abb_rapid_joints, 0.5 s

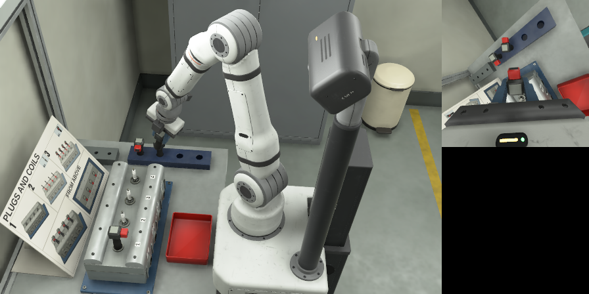R joints 40 11 137 -2 13 -98, 373 -265 230, 24 -21 -95, -83 46 -31, 32. Torso joints 605. Base. Camera 131 856 1341, 3 -70 -71, -100 -7 2
MoveAbsJ [40.0,11.5,137.4,-2.2,12.8,-98.2], vmax, fine, tool0;
g_MoveTo 31.5;
Set_torso [604.7];
Set_base [0.0,0.0,0.0];

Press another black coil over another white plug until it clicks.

MoveAbsJ [20.3,1.3,137.2,-0.5,26.1,-44.2], vmax, fine, tool0;
g_MoveTo 0.0;
